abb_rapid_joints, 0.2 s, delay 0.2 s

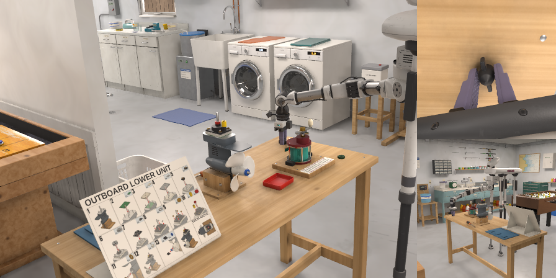R joints 23 79 -95 58 -97 79 11, 885 77 15, 0 0 -100, 42 -91 0, 23. Torso joints 661. Base. Camera -822 1623 858, 79 -51 -33, -56 -83 -7
MoveAbsJ [22.9,78.6,-95.2,58.0,-97.1,79.4,11.2], vmax, fine, tool0;
g_MoveTo 23.0;
Set_torso [661.2];
Set_base [0.0,0.0,0.0];

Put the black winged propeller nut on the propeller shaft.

MoveAbsJ [24.9,83.0,-93.4,66.0,-95.0,83.8,15.9], vmax, fine, tool0;
g_MoveTo 15.3;
